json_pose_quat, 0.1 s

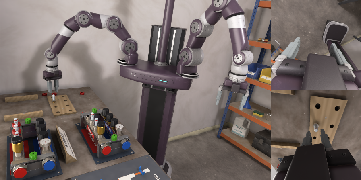R 298 -562 94, 0 0 -100, -91 40 0, 30. L 242 416 227, 0 0 -100, 0 -100 0, 94. Base. Camera 1235 276 600, -88 -30 -36, -35 93 10
{"right": {"position": [0.298, -0.562, 0.094], "rotation": [0.000, -0.546, 0.838, 0.000], "gripper": 0.030}, "left": {"position": [0.242, 0.416, 0.227], "rotation": [0.001, 1.000, 0.000, 0.000], "gripper": 0.094}, "base": [0.000, 0.000, 0.000]}

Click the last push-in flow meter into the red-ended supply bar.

{"right": {"position": [0.297, -0.562, 0.089], "rotation": [0.004, -0.463, 0.886, -0.001]}, "left": {"position": [0.241, 0.416, 0.227]}}
